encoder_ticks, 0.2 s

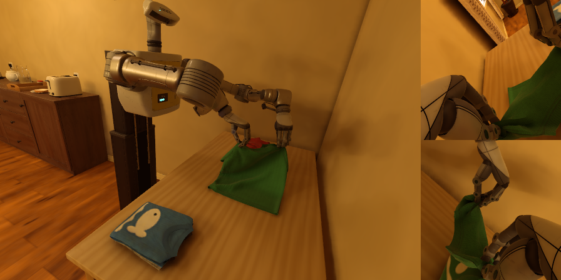R joints 87 34 -100 134 32 -91 120, 512 28 966, 12 -1 -99, 99 12 12, 0, tips 19 49 132, 28 62 136, 6 61 135, -11 55 132. L joints 53 50 -47 105 77 -61 -16, 674 136 965, 11 -1 -99, -33 94 -5, 0, tips 18 -49 132, 23 -62 136, 6 -59 135, -11 -54 132. Torso joints 742. Base. Camera 715 -770 1313, -37 84 -39, 90 43 8
3037,2431,905,3569,2414,1015,3417,0,19,49,132,28,62,136,6,61,135,-11,55,132,2654,2614,1509,3239,2926,1356,1871,0,18,-49,132,23,-62,136,6,-59,135,-11,-54,132,742,0,0,2048

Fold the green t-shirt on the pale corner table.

3066,2514,911,3576,2399,1114,3304,0,20,70,121,22,44,128,5,52,131,-11,55,132,2663,2621,1522,3268,2856,1359,1983,0,20,-71,120,21,-42,128,6,-51,131,-11,-53,132,744,0,0,2048
